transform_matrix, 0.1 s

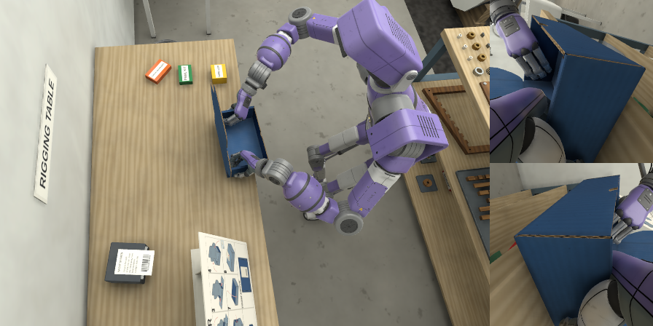R 563 -109 887, 76 -1 -65, -2 100 -4, 5, tips 14 36 124, 21 55 124, 4 56 125, -13 56 121. L 547 117 891, 66 12 -75, -11 99 6, 20, tips 16 -30 123, 21 -68 125, 4 -64 125, -12 -61 122. Base. Camera 647 596 2108, -10 -38 -92, -99 12 6
right matrix: -0.649 -0.015 0.761 0.563 -0.041 0.999 -0.015 -0.109 -0.760 -0.041 -0.649 0.887; gripper: 0.005; thumb: 0.014 0.036 0.124; index: 0.021 0.055 0.124; middle: 0.004 0.056 0.125; ring: -0.013 0.056 0.121
left matrix: -0.747 -0.112 0.655 0.547 -0.046 0.992 0.117 0.117 -0.663 0.057 -0.746 0.891; gripper: 0.020; thumb: 0.016 -0.030 0.123; index: 0.021 -0.068 0.125; middle: 0.004 -0.064 0.125; ring: -0.012 -0.061 0.122
base: 0.000 0.000 0.000

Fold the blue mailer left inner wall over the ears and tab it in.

right matrix: -0.621 -0.014 0.783 0.564 -0.041 0.999 -0.015 -0.111 -0.782 -0.042 -0.621 0.880; gripper: 0.000; thumb: 0.018 0.064 0.110; index: 0.020 0.042 0.118; middle: 0.005 0.046 0.120; ring: -0.012 0.054 0.120
left matrix: -0.753 -0.107 0.649 0.548 -0.046 0.993 0.110 0.120 -0.657 0.053 -0.752 0.886; gripper: 0.005; thumb: 0.017 -0.049 0.117; index: 0.020 -0.056 0.122; middle: 0.005 -0.058 0.123
